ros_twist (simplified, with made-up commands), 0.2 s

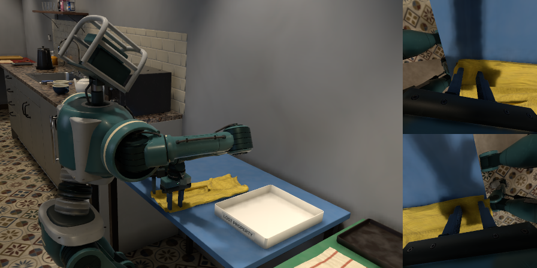R 292 -74 816, 0 1 -100, -100 6 0, 35. L 298 59 820, 0 1 -100, 94 -35 -1, 28. Base. Camera -388 -1090 1507, 58 75 -31, 80 -60 5

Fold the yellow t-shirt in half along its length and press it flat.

right_twist: {linear: {x: 0.000, y: 0.000, z: 0.000}, angular: {x: 0.00, y: 0.00, z: 0.00}}
right_gripper: {position: 0.035}
left_twist: {linear: {x: 0.000, y: 0.000, z: 0.000}, angular: {x: 0.00, y: 0.00, z: 0.00}}
left_gripper: {position: 0.021}
cmd_vel: {linear: {x: 0.000, y: 0.000}, angular: {z: 0.00}}
